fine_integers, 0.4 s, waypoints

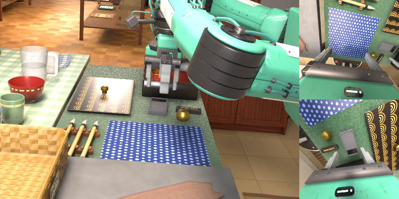R 489 -199 802, -1 0 -100, 98 -20 -1, 72. L 498 70 901, 0 -1 -100, 0 -100 1, 110. Base. Camera 550 1092 1229, -2 -94 -35, -100 -1 8
48851,-19912,80204,-24283,-19856,153,7200,49775,7046,90148,31346,17,-13,11000,0,0,0

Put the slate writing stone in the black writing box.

48775,-19373,77764,-22809,-21470,-4,7200,49747,7015,90182,31347,15,-12,11000,1,-5,2
